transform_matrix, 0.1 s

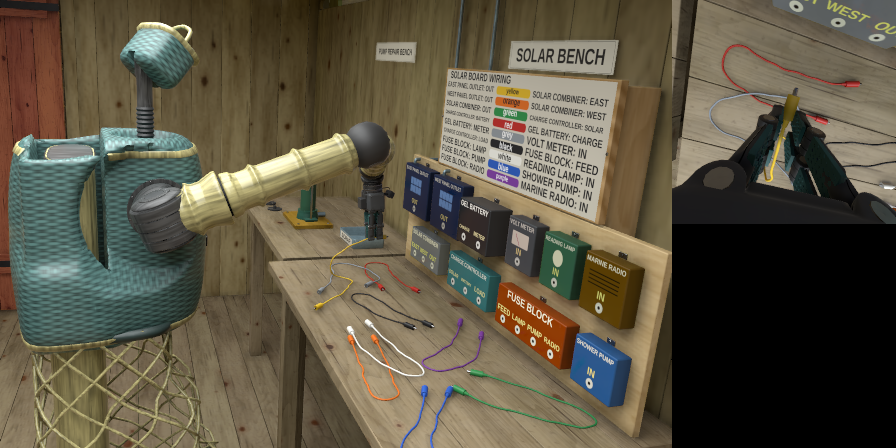R 795 173 160, 10 -1 -99, -7 -100 1, 13. Base. Camera -95 -1675 726, 36 90 -26, 93 -36 5
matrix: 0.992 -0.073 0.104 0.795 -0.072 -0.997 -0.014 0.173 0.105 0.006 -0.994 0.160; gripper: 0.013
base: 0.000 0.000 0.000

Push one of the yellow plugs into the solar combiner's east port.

matrix: 0.991 -0.074 0.110 0.823 -0.073 -0.997 -0.009 0.186 0.111 0.001 -0.994 0.120; gripper: 0.000
